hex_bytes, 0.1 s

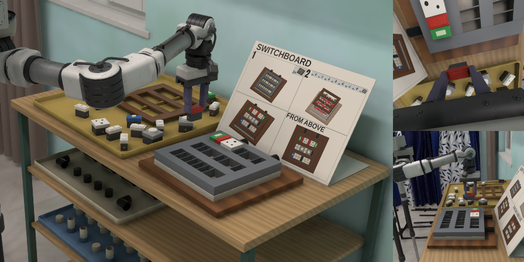R 27 680 1670, -1 100 1, -77 0 -64, 43. Base. Camera 818, 2 41 91, 100 -5 0

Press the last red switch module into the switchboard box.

9287DA805800800800B27800800800
